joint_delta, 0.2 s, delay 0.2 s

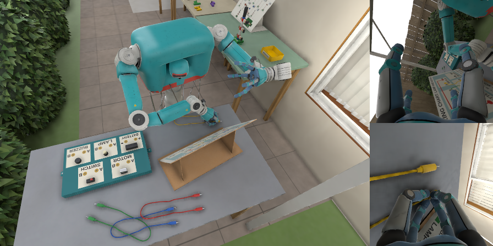R joints 58 24 -70 108 41 -57 73, 401 83 17, 28 62 -74, 86 18 48, 6, tips 0 -13 122, 7 0 124, 0 7 123, -13 0 122. L joints 56 32 -10 90 125 -81 19, 454 89 361, -28 -96 -7, -86 28 -42, 126, tips 0 73 123, 73 0 123, 0 -73 123, -73 0 123. Torso joints 369. Base. Camera 886 -419 880, -51 31 -80, 48 88 3

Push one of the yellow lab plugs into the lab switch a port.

R544538526562545445519494t500505498i488500494m500489495r509500497 L503501501500501500502500 T498
